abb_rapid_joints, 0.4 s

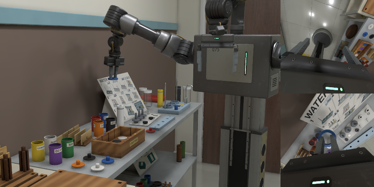R joints 127 41 71 110 68 15 -141, 77 -723 282, -5 -15 -99, -94 35 -1, 20. L joints 142 10 -116 105 -60 45 -160, 452 82 407, 0 0 -100, 26 -97 0, 110. Torso joints 804. Base. Camera 1597 574 528, -80 -58 -17, -59 81 0
T_ROB_R: MoveAbsJ [127.1,41.4,70.6,110.1,67.6,15.4,-141.3], vmax, fine, tool0;
T_ROB_R: g_MoveTo 20.1;
T_ROB_L: MoveAbsJ [142.1,9.6,-116.2,105.0,-60.5,45.4,-159.7], vmax, fine, tool0;
T_ROB_L: g_MoveTo 110.0;
Set_torso [804.5];
Set_base [0.0,0.0,0.0];

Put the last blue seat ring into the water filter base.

T_ROB_R: MoveAbsJ [127.7,45.6,67.1,117.2,68.1,11.7,-152.0], vmax, fine, tool0;
T_ROB_R: g_MoveTo 23.2;
T_ROB_L: MoveAbsJ [142.1,9.7,-116.2,105.0,-60.5,45.5,-159.8], vmax, fine, tool0;
Set_base [0.1,0.0,0.0];
